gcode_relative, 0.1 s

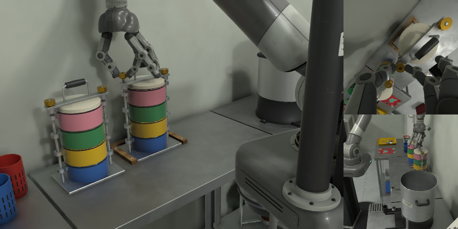R 579 273 274, 0 0 -100, -57 -82 0, 19, tips 0 -23 175, 30 96 175, 0 20 178, -30 108 170. Camera -450 570 559, 85 -37 -38, -41 -91 -4

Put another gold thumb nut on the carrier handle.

G91 G1 X0.2 Y0.1 Z-2.4 A0.0 B0.0 C0.0 S4.6
